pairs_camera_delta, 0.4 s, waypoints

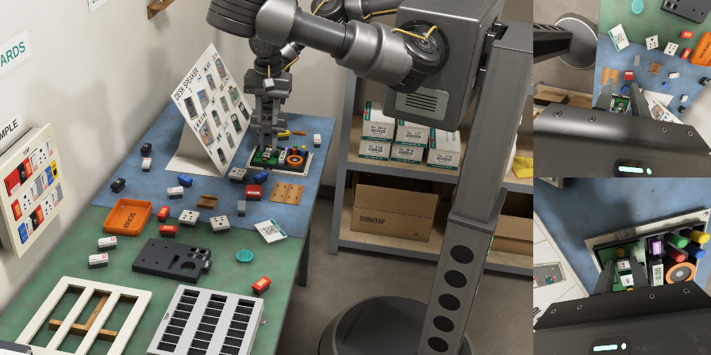R 5 -97 1923, -2 83 56, 97 14 -17, 28. L 2 -149 1500, -2 82 57, -98 -13 17, 29. Base. Camera 1045, 2 -83 -56

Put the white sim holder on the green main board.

R: position x=+15 y=-41 z=-9 rotation rx=+0.1 ry=+0.1 rz=-0.2 grip=+33 | L: position x=-17 y=+38 z=-6 rotation rx=+0.1 ry=-9.6 rz=-6.7 grip=+17 | base forward=+0 left=+0 turn_left=+0.0
